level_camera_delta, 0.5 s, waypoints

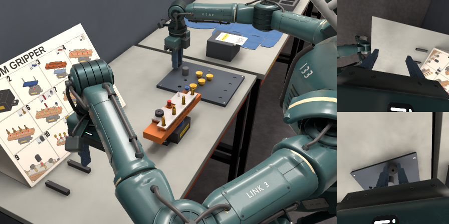R 35 673 1214, 1 100 1, 54 -1 84, 23. L -134 527 517, -2 100 -1, -88 -1 48, 76. Base. Camera 699, 0 60 80, 100 0 0

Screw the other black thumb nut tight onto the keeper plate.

R498433327499437500478 L500500500 B500500500
